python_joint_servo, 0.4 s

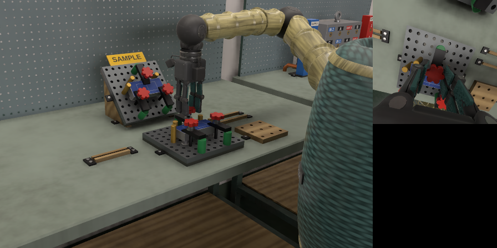R joints 142 73 51 134 -72 -89 -82, 499 -336 115, 0 0 -100, -67 -74 0, 37. Torso joints 487. Base. Camera 342 773 489, 14 -92 -36, -99 -16 3
arm.servo_j([2.481, 1.274, 0.892, 2.333, -1.262, -1.562, -1.440])
arm.gripper.move(0.037)
torso.move(0.487)
base.move(0.000, 0.000, 0.000)

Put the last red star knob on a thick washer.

arm.servo_j([2.478, 1.276, 0.888, 2.335, -1.267, -1.556, -1.437])
arm.gripper.move(0.000)
